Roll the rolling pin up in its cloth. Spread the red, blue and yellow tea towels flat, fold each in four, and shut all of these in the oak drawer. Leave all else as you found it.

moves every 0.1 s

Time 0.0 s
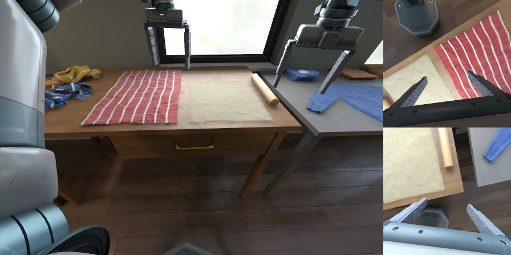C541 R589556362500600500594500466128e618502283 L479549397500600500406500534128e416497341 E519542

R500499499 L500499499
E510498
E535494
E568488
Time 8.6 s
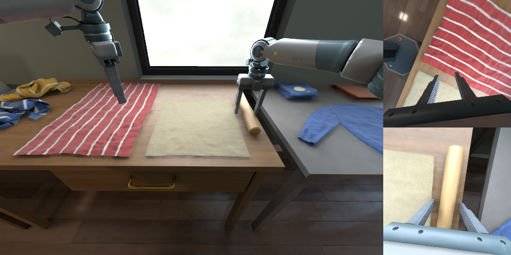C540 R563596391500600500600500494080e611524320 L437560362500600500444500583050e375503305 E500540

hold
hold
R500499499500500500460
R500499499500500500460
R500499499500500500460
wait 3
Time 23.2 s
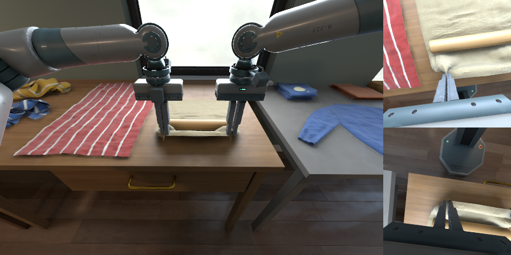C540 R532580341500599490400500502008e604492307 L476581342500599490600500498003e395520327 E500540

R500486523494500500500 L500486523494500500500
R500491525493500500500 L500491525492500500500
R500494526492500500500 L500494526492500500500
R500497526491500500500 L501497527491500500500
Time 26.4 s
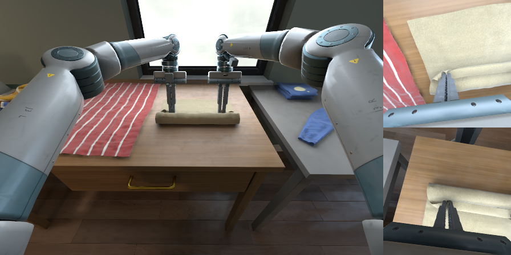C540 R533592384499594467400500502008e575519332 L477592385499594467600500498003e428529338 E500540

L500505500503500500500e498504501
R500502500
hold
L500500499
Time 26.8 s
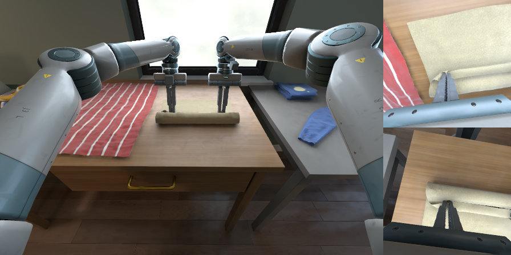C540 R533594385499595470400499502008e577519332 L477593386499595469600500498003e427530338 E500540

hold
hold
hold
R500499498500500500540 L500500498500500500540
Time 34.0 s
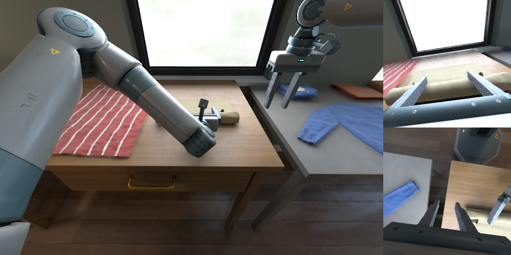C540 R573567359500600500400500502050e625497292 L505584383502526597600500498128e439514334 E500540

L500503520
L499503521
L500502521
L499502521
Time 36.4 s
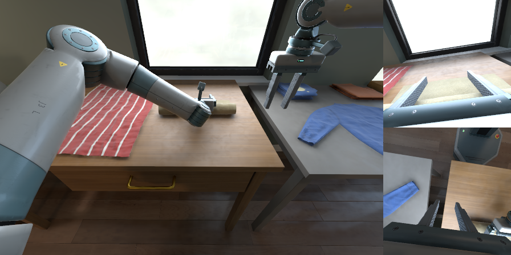C540 R573568359500600500400500502050e626497292 L506586416502526596600500498128e436520336 E500540

L499482481
L499483473e499484494
L499487469e500485494
L499493468
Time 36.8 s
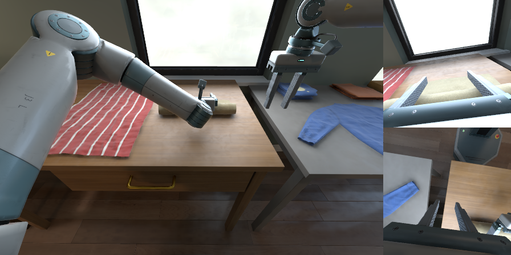C540 R573567359500600500400500502050e626497292 L505581407502526597600500498128e435515334 E500540

L499498469
L499504476
L499507484
L499507491
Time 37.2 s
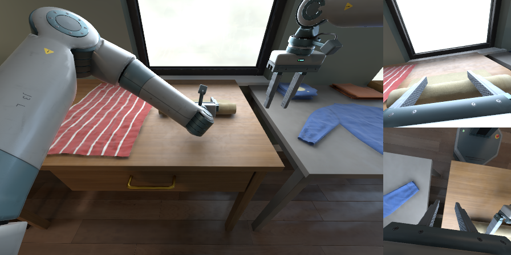C540 R573567359500600500400500502050e626497292 L505582400502526597600500498128e435514334 E500540

hold
hold
hold
hold
L499500503
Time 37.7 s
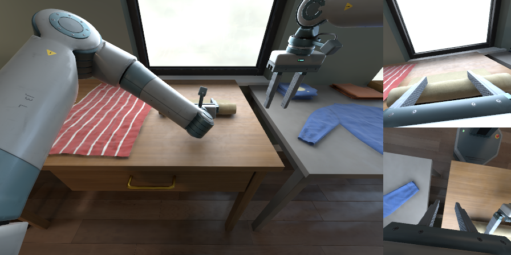C540 R573567359500600500400500502050e625497292 L505583399502526597600500498128e436514334 E500540

L499501507
L499502513
L499502517
L500502519
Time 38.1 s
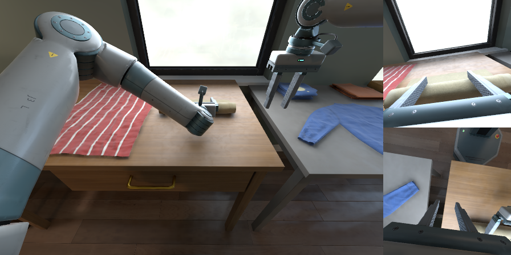C540 R573567359500600500400500502050e625497292 L505584403502526597600500498128e436516334 E500540

L499502520
L500501521
L499500522
L499500522e502505502
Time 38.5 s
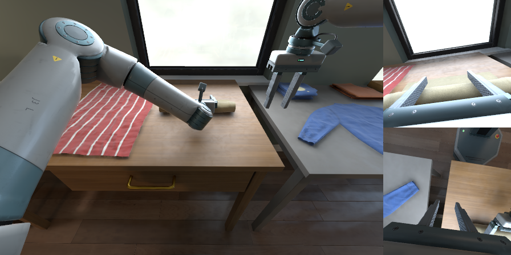C540 R573567359500600500400500502050e626497292 L506584411502526597600500498128e435518335 E500540

L499500522
L500501521
L500501521
L500501522
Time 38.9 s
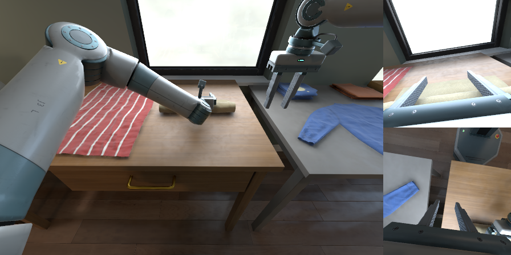C540 R573567359500600500400500502050e626497292 L506585418502526596600500498128e436520336 E500540

L499501522e498516505
L500501522e494521506
L499502521e496522506
L499501521
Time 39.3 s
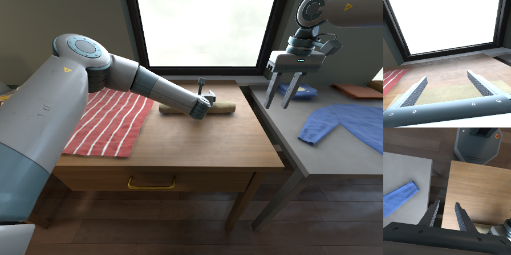C540 R573568359500600500400500502050e626497292 L506586426502526596600500498128e435525337 E500540

L499501519
L500500516
L499501512
L499501508
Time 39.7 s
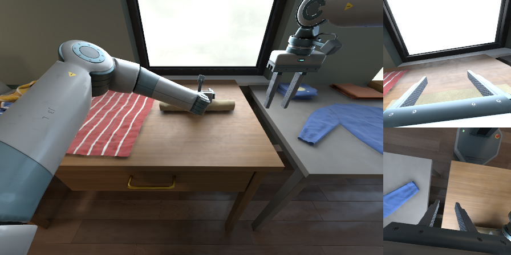C540 R573567359500600500400500502050e626497292 L506586433502527596600500498128e436527338 E500540

hold
hold
hold
hold
L499496496
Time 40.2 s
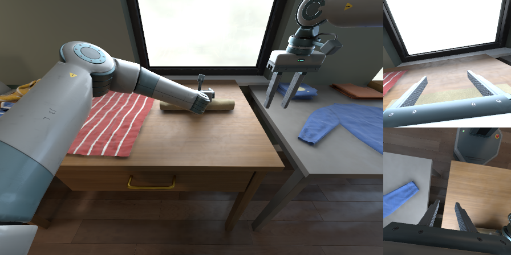C540 R573567359500600500400500502050e625497292 L506586434502527596600500498128e436528338 E500540

L499492491
L499486483
L499483476
L499484469
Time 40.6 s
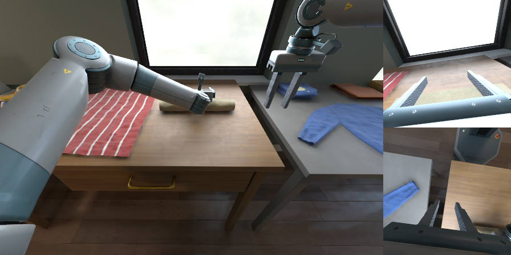C540 R573567359500600500400500502050e625497292 L506583429502526596600500498128e435525337 E500540

L499486466
L498490464e496486496
L498492464e498487496
L498497465e499491497
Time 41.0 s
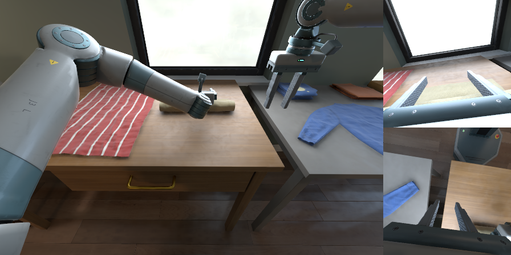C540 R573568359500600500400500502050e626497292 L506580417502526597600500498128e432519336 E500540

L499503468e501498499
L499508476e502503501
L499510484
L499508491
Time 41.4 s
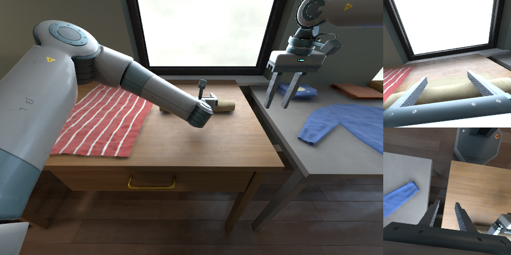C540 R573567359500600500400500502050e626497292 L506582408502526597600500498128e433519335 E500540

hold
hold
hold
L499500499
L499500498
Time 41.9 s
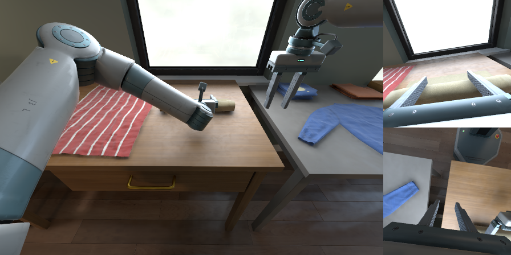C540 R573567359500600500400500502050e626497292 L506583407502526597600500498128e433519336 E500540

L499501498
L499501497
L499501497
L499501497
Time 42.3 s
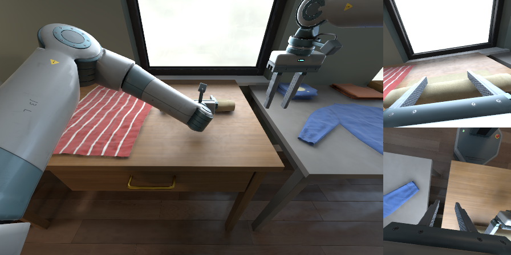C540 R573567359500600500400500502050e626497292 L506584407502526597600500498128e433520336 E500540

hold
hold
hold
L500500502
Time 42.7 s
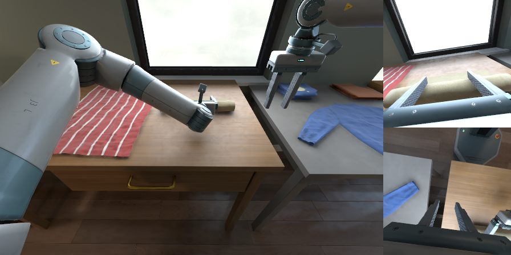C540 R573567359500600500400500502050e626497292 L506584407502526597600500498128e433520336 E500540

L500501506
L500502511
L499502516
L499502519
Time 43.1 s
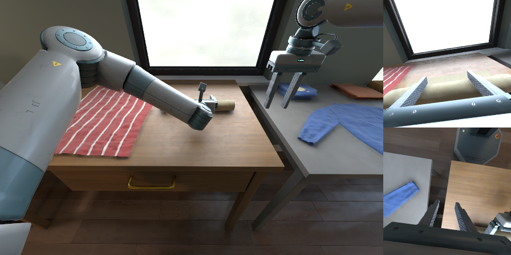C540 R573567359500600500400500502050e626497292 L506584410502526597600500498128e433521336 E500540

L499503520
L499503521
L500503521
L500503522
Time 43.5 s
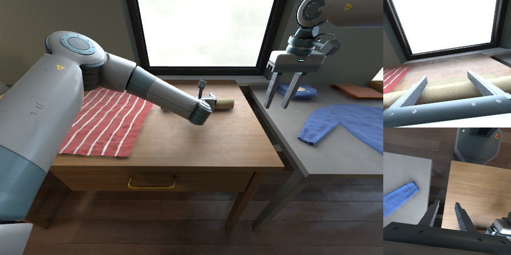C540 R573567359500600500400500502050e626497292 L506585418502526597600500498128e434523337 E500540

L500504521
L500504521
L500504521e505507502
L500504521
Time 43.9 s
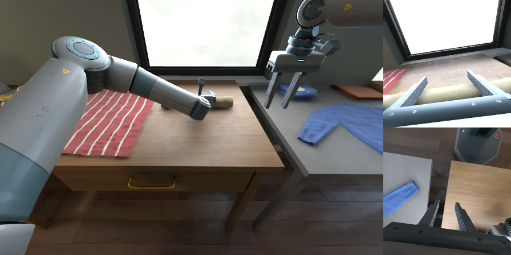C540 R573567359500600500400500502050e626497292 L506586425502526597600500498128e435526338 E500540

L500504521
L500504521
L499504520
L500504516
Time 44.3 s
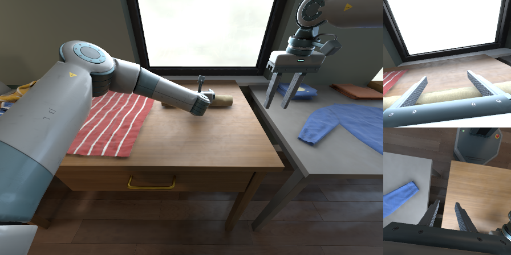C540 R573568359500600500400500502050e626497292 L507587433502526596600500498128e436528338 E500540

L499503512
hold
hold
hold
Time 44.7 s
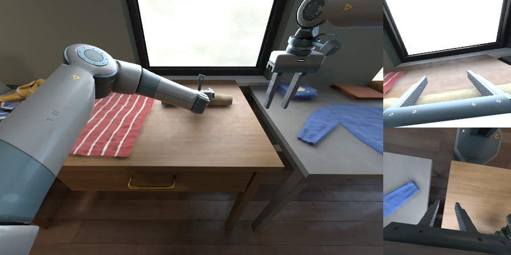C540 R573568359500600500400500502050e626497292 L506587436502527596600500498128e437529339 E500540

hold
L500496498
L500490496
L499484490
L499479483
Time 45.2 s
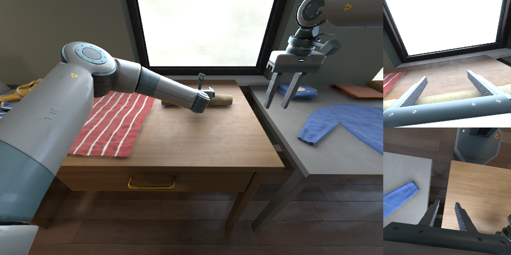C540 R573568359500600500400500502050e626497292 L507585435502526596600500498128e437527338 E500540

L498480474
L499484469e495483495
L499492468e497487496
L499500471
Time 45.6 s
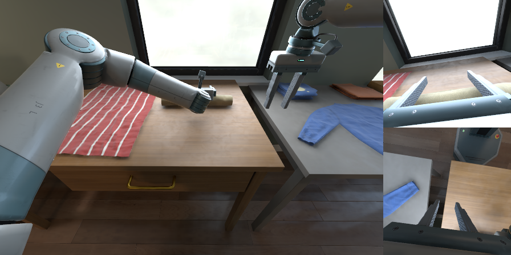C540 R573567359500600500400500502050e626497292 L506580425502526597600500498128e434521336 E500540

L499508479
L499511487
L499509493
hold
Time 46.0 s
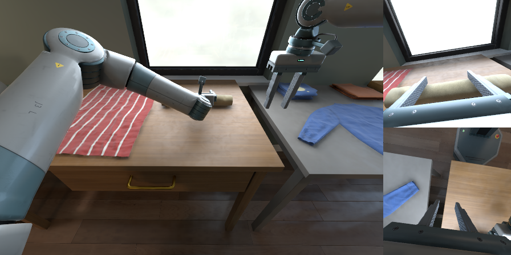C540 R573568359500600500400500502050e626497292 L506583420502526597600500498128e434522336 E500540

hold
hold
hold
L499501502
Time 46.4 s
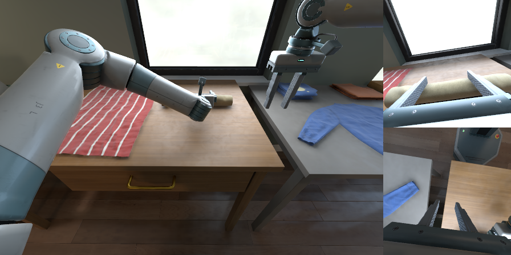C540 R573568359500600500400500502050e626497292 L506583420502526597600500498128e434522337 E500540

L499503505
L499503510
L499503515
L500503518
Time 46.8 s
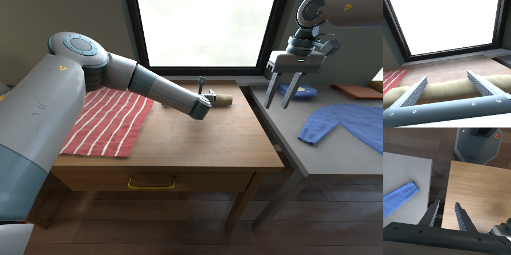C540 R573568359500600500400500502050e626497292 L506584424502526597600500498128e434523337 E500540

L500503520
L500503520
L499503521
L500502521
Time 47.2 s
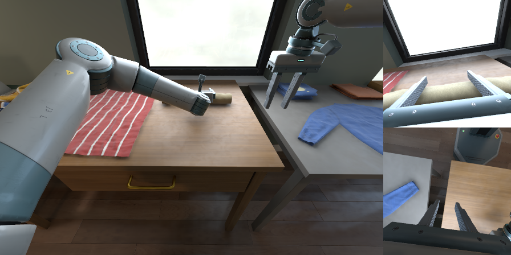C540 R573568359500600500400500502050e626497292 L507585431502526597600500498128e436526338 E500540

L499502521
L499502520
L499501520e509508502
L500501520
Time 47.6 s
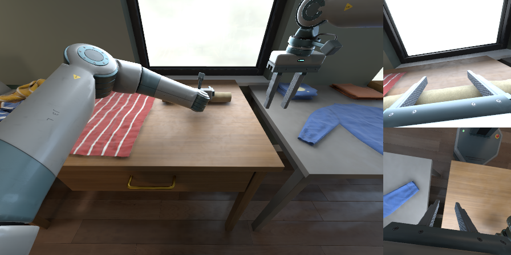C540 R573567359500600500400500502050e626497292 L507586438502526596600500498128e438529338 E500540

L500502521
L500503521
L499503521
L499504520
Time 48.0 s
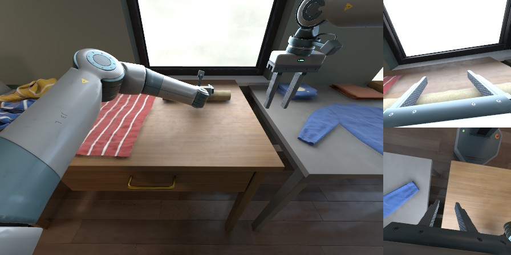C540 R573567359500600500400500502050e626497292 L507587446502526596600500498128e440532339 E500540

L500504520
L500504520
L500504519
L500504515
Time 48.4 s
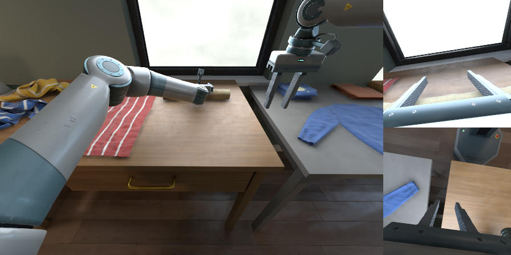C540 R573567359500600500400500502050e626497292 L507588453502527596600500498128e444535340 E500540

L499503511
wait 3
L500501499
hold
hold
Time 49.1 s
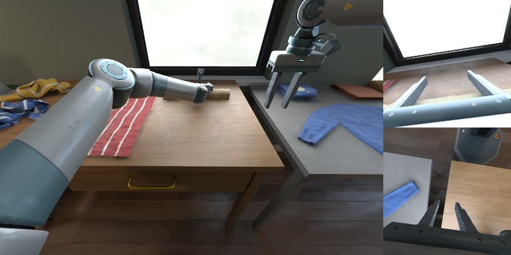C540 R573567359500600500400500502050e626497292 L507588456502527596600500498128e445537340 E500540

R499499500500499500506 L499492497501500500490
R498499502500498500500 L499483495500500500490
R495500505500493500500 L496470490496498499490e498473495
R491501509500487500500 L492461483491495499460
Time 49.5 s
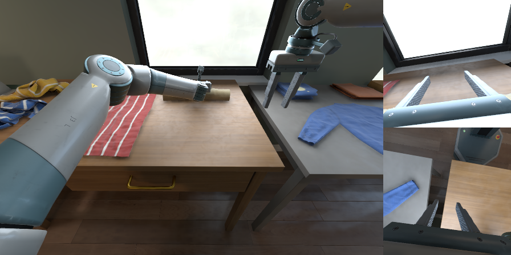C540 R572567360500600500400500499056e625497293 L507584454502528596600500498109e444533339 E500540

R488503513500482500500 L488463478487492499460
R487504515500481500500 L485473475485491498476
R486505517501481500500 L483484476484489496500
R487505517501482500500 L481490476484487495500
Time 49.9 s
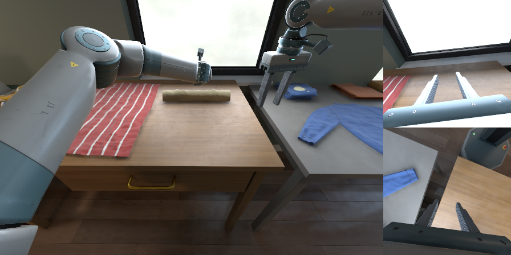C540 R569569365500600500403500477056e621499298 L502574447493543590600499509056e442520336 E500540

R487504517501483500500 L480494476485486495500
R488504516500483500500 L479495476485485495500
R488504516500483500500e485505517 L478497477485485494500
R489505516500483500500 L477498478485485494500
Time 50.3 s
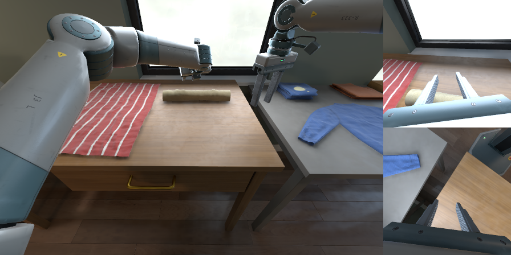C540 R565571371500600500409500458056e617501304 L496572439482559578596496526056e442515334 E500540

R489505517501484500500 L476498478486485494500
R489505516501484500500 L476498477486485495500
R489504516500483500500 L476498478486485495500
R489504516500483500500 L476499478485485495500
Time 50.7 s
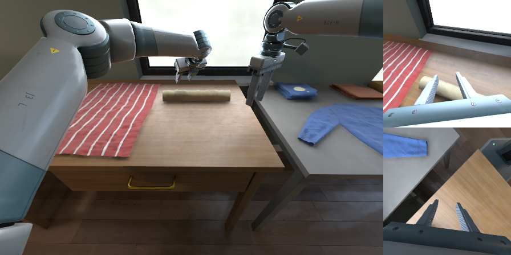C540 R561573377500600500420500440056e613503309 L488572432473573563590495543056e441514334 E500540

R489504516500483500500 L476500479485485494500
R489504515501484500500 L478501479486485494500
R490503515501484500500 L479501480487485493500
R490503514501484500500 L480501480489484493500e502504501
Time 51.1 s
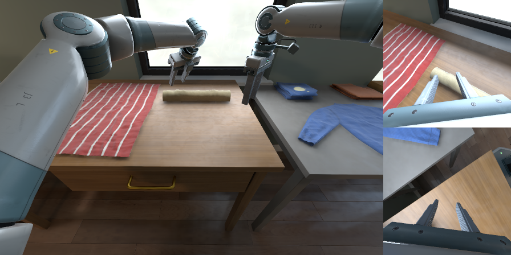C540 R558575383500600500433500426056e608506314 L480572425469584544581498559056e441515334 E500540

R490503514500485500500 L480501481491483491500e497503501
R490503514500486500500 L480501482493483491500
R490503514500486500500 L481501483494482490500
R490503513501486500500 L482502483495482490500
